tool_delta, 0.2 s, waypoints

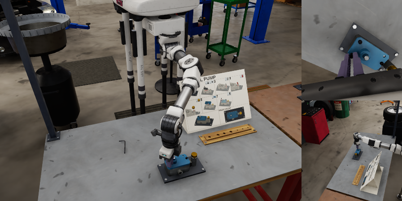R 59 784 681, 1 100 1, 48 -2 88, 8. Base. Camera 872, -2 55 83, 100 3 0

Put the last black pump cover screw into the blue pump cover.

R500500506500500500492 B500500500
